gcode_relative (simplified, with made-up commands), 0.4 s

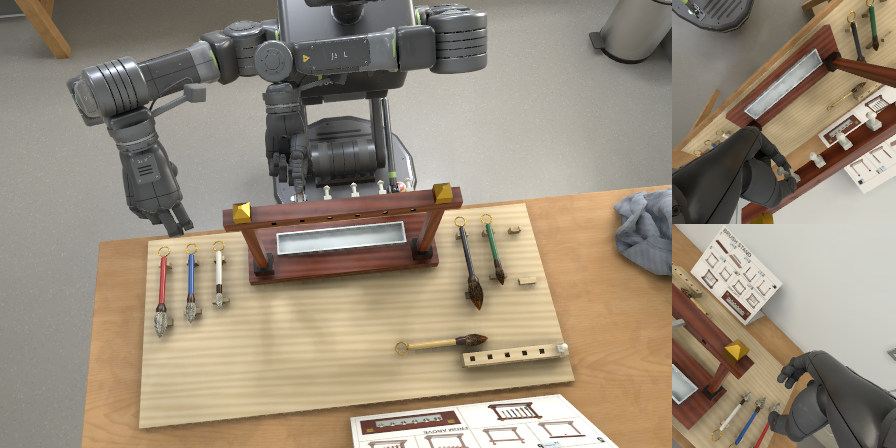R 521 -332 324, -1 0 -100, 99 17 -1, 40, tips 15 19 124, 24 75 125, 6 74 125, -10 40 66, -21 39 59. L 484 -135 283, 100 -2 -6, 6 -1 100, 3, tips 16 -33 124, 16 -55 126, 7 -45 63, -10 -43 56, -21 -40 52. Base. Camera 919 -103 1090, -41 3 -91, 11 99 -2

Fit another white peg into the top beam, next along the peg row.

T2 G91 G1 X9.4 Y-0.4 Z-0.6 A0.0 B0.0 C0.0 S0.0
